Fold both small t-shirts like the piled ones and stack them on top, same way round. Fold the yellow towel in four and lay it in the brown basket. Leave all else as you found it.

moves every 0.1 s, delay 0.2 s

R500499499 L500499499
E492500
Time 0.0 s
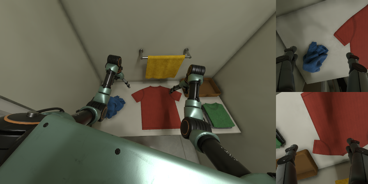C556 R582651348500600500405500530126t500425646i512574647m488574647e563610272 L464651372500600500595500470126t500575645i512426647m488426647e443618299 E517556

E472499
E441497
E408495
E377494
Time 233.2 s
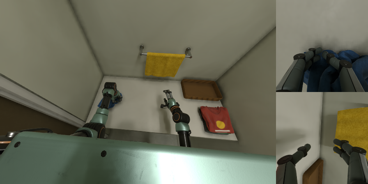C557 R555658343488542590494409542060t500461646i512538647m488538647e553628212 L453693352504600505426506433000t500508646i512493648m488488647e443626271 E505557

L500502498t500482490i500515492m500516494
Lt500472483i500522487m500523489
Lt500470481i500524486m500524488
Lt500473482
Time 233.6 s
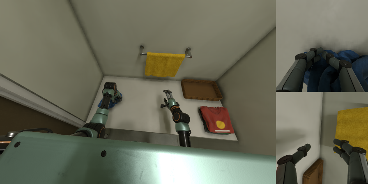C557 R555658343488542590494409542060t500461646i512538647m488538647e553628212 L453693352504600504426506433000t500506645i512496647m488491646e443626270 E505557

Li500518489m500522489
Li500511493
Lt500477484
L500499498
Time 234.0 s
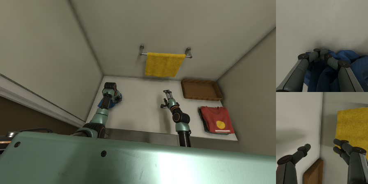C557 R555658343488542590494409542060t500461646i512538647m488538647e553628212 L453693351504600504426506433000t500501643i512507642m488491646e443626270 E505557

L500494498
L500488498500499499500
L501482498500498499500
L501478498500498499500
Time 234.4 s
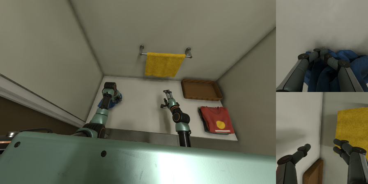C557 R555658343488543590494409542060t500461646i512538647m488538647e553628212 L453692351504600504426506432000t500501643i512507642m488491646e443626270 E505557

L502477497501498499500
L501477497
L501478498500498500500
L501478499500498500500
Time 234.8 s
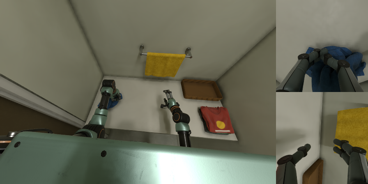C557 R555658343488542590494409542060t500461646i512538647m488538647e553628212 L454683350506600505429508430000t500500642i512507642m488491646e443627268 E505557

L501478498500498499500
L501480498
L500484498500499500500
L500490499500499500500
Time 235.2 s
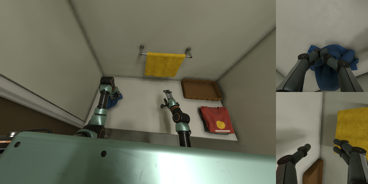C557 R555658343488543590494409542060t500461646i512538647m488538647e553628212 L454675350506600506431508429000t500500642i512507642m488491646e443627268 E505557

hold
L500498499
hold
hold
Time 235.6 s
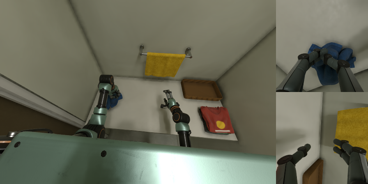C557 R555658343488542590494409542060t500461646i512538647m488538647e553628212 L454671350506600506431508428000t500500642i512507642m488491646e443627268 E505557

hold
hold
L501500499
hold
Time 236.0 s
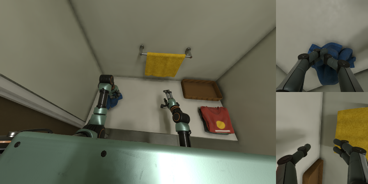C557 R555658343488542590494409542060t500461646i512538647m488538647e553628212 L454671350506600506431508428000t500500642i512507642m488491646e443627268 E505557

hold
hold
hold
hold
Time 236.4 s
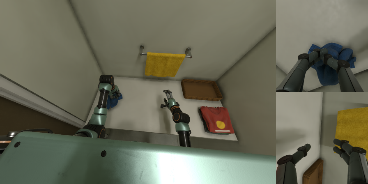C557 R555658343488543590494409542060t500461646i512538647m488538647e553628212 L454672350506600506431508428000t500500642i512507642m488491646e443627268 E505557

L500497499t500480486i500510493m500521489
L500495499t500493494i500497499m500510494
L500492500t500517502i500479504m500489500
L500491500t500528503i500465505m500477501
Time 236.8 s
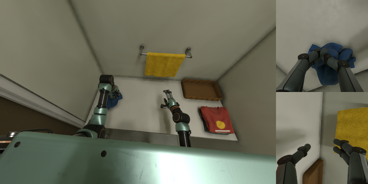C557 R555658343488542590494409542060t500461646i512538647m488538647e553628212 L454671350506600506431508428000t500500642i512506642m488491646e443627268 E505557

L500490499t500536504m500474501
L500490499t500529504
L500489499t500513501i500485501m500492500
L500490499t500503500
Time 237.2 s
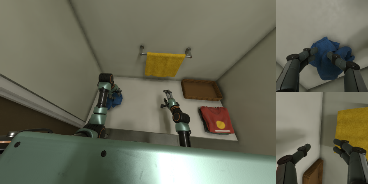C557 R555658343488542590494409542060t500461646i512538647m488538647e553628212 L454668350506600506431508428036t500527645i512478646m488471647e443626269 E505557

L500492499
L500494499
hold
hold
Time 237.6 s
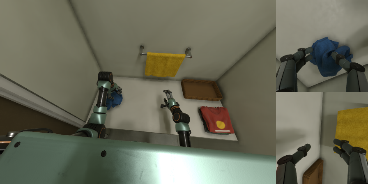C557 R555658343488542590494409542060t500461646i512538647m488538647e553628212 L454664350506600506431508428050t500534645i512468647m488466647e443626270 E505557

hold
hold
hold
hold
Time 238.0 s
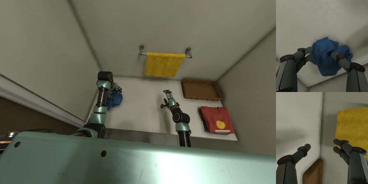C557 R555658343488542590494409542060t500461646i512538647m488538647e553628212 L454664350506600506431508428050t500534645i512467647m488467647e443626270 E505557

hold
L500504500500496500500t500492500i500508500m500508500
L501509501500492500500t500497500i500502500m500502500
L503514502499488501500t500487497i500510498m500510498
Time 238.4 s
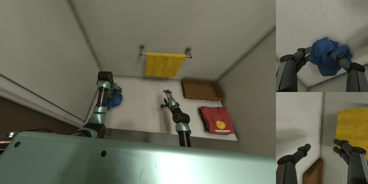C557 R555658343488542590494409542060t500461646i512538647m488538647e553628212 L454664350506600506432508428050t500534645i512467647m488467647e443626270 E505557

L504518502499486501500t500495500i500505500m500505500
L504520502499484501500
L503521501499484501500t500499501i500503501m500503501
L504520502499484501500t500495499i500504499m500504499
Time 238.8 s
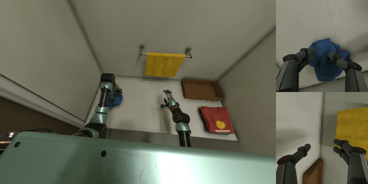C557 R555658343488543590494409542060t500461646i512538647m488538647e553628212 L455671351504600505445507417032t500524644i512476646m488475646e445626270 E505557

L503521502499485501500t500484494i500512496m500512496
L503522502499486501500t500497499i500503499m500503499
L503522502499488501500t500493498i500507499m500507499
L502522501500492500500t500508503i500494502m500495502
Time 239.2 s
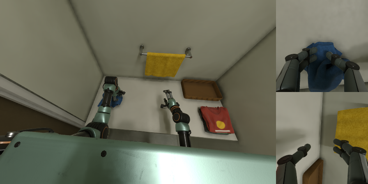C557 R555658343488542590494409542060t500461646i512538647m488538647e553628212 L457680352502600504465504406017t500516642i512482645m488482645e447626271 E505557

L501521500500496500500t500507503i500495502m500496502
L500517499
L500512499
hold
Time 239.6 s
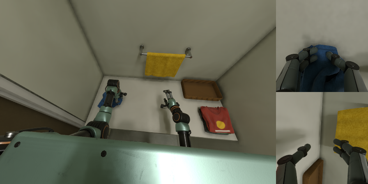C557 R555658343488543590494409542060t500461646i512538647m488538647e553628212 L457689353501600502475502403025t500521645i512480646m488480646e448625272 E505557

L500502499
hold
Lm500499500
Lm500498500
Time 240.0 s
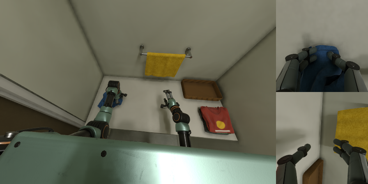C557 R555658343488542590494409542060t500461646i512538647m488538647e553628212 L458692353501600503475503403027t500523646i512478647m488479646e448625272 E505557

hold
L500500499
L500501499
Lt500501500
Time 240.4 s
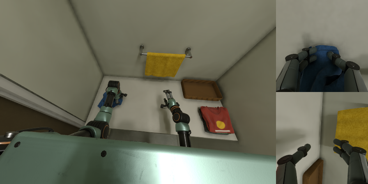C557 R555658343488543590494409542060t500461646i512538647m488538647e553628212 L458692353501600503475503403027t500523646i512478647m488478646e448625272 E505557

L499500499
L499501499m500498501
hold
L500501499
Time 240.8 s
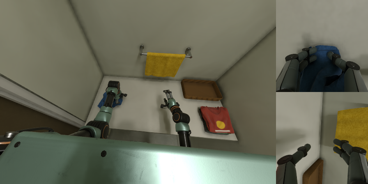C557 R555658343488542590494409542060t500461646i512538647m488538647e553628212 L457692353501600503475503403027t500523645i512478647m488478646e448625272 E505557

hold
hold
Lm500498501
hold
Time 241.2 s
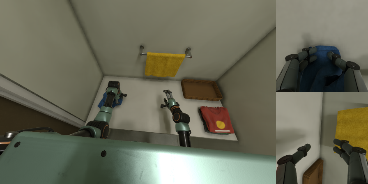C557 R555658343488542590494409542060t500461646i512538647m488538647e553628212 L457693353501600503475503403028t500523645i512478647m488478646e447625273 E505557

Li500499500
Lt500497500i500504500m500503501
L500501499t500495500i500505500m500504500
L500502499501500500500m500505500
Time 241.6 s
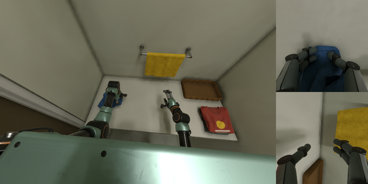C557 R555658343488542590494409542060t500461646i512538647m488538647e553628212 L457693353501600503475503403028t500523645i512478647m488478646e447625273 E505557

Lt500495500i500505500m500505500
Lt500495500i500505500m500505500
L500502498501500499500i500505500m500505500
Lt500495500i500505500m500505500
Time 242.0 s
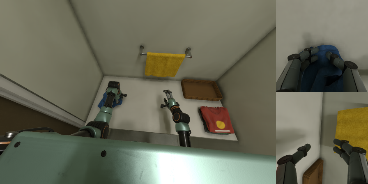C557 R555658343488542590494409542060t500461646i512538647m488538647e553628212 L457693353501600504475504403017t500517645i512484647m488483647e447625272 E505557

Lt500495500i500505500m500505500
L499502498500500500500t500495500i500505500
Lt500495500i500505500m500505500
L499503497500500500500t500495500i500505500m500505500
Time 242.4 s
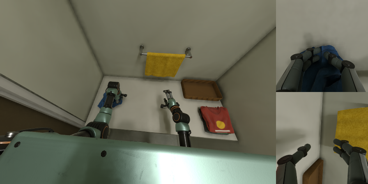C557 R555658343488542590494409542060t500461646i512538647m488538647e553628212 L458693353501600506475506403007t500512645i512489647m488487646e447625271 E505557

Lt500495500i500505500
L499502497500500500500t500494500i500506500m500505501
L499502498t500498499i500507499m500505500
Lt500499499i500508499m500506500
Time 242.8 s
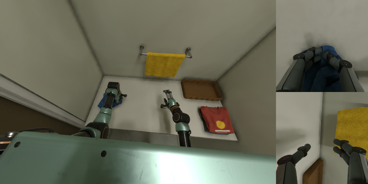C557 R555658343488542590494409542060t500461646i512538647m488538647e553628212 L457693353502600506475507403000t500509646i512492648m488490647e447626271 E505557

Lt500491496i500508496m500506497
Lt500478490i500516492m500514493
Lt500469481i500523486m500521488
Lt500467479i500525485m500523487
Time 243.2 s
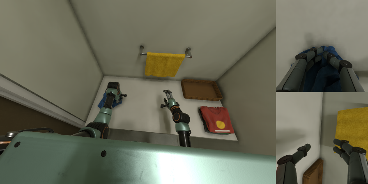C557 R555658343488542590494409542060t500461646i512538647m488538647e553628212 L457693353502600507475507404000t500509647i512495648m488493647e447626271 E505557

hold
Lt500470480
hold
hold
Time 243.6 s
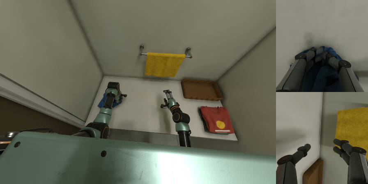C557 R555658343488542590494409542060t500461646i512538647m488538647e553628212 L457693353502600507475507403000t500506646i512495647m488493646e447626271 E505557

L499496498500499500500
L498490498501498500500
L496481498502496499500
L496474499502496499500
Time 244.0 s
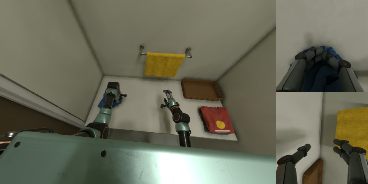C557 R555658343488542590494409542060t500461646i512538647m488538647e553628212 L457692353501600507475507403000t500506646i512495647m488493646e447626270 E505557

L496472499502496500500
L495472498502495500500
L495472498501495500500
L495471499502495500500
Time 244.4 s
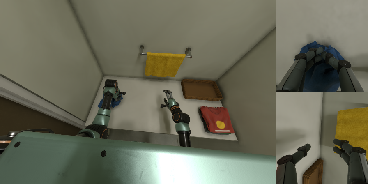C557 R555658343488542590494409542060t500461646i512538647m488538647e553628212 L456682352502600510481510402000t500506645i512495647m488493646e446627268 E505557

L496472499503495500500
L495472498504494500500
L495472497504494500500
L496472497505494500500
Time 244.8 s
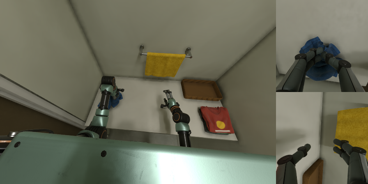C557 R555658343488543590494409542060t500461646i512538647m488538647e553628212 L454671352501599513488513402000t500506645i512495647m488493646e446627266 E505557

L496473497505493500500
L496473497506492500500
L496473496507492500500
L496473496508492500500
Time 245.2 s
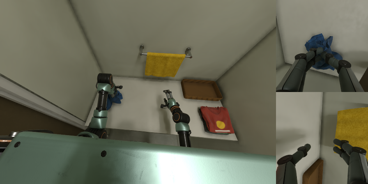C557 R555658343488542590494409542060t500461646i512538647m488538647e553628212 L452660352500598521498520402000t500506645i512495647m488493646e445628265 E505557

L495473495509491501500
L495473495508491501500
L497478496506493500500
L498485498504495500500
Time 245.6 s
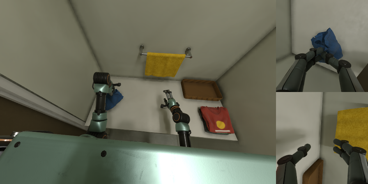C557 R555658343488542590494409542060t500461646i512538647m488538647e553628212 L450649350496595532510532406000t500506645i512495647m488493646e446628261 E505557

L498493499503497500500
L499497499
hold
hold
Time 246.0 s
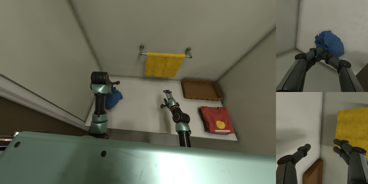C557 R555658343488543590494409542060t500461646i512538647m488538647e553628212 L449643350494593537516537409000t500506645i512495647m488493646e448629260 E505557

hold
hold
hold
hold
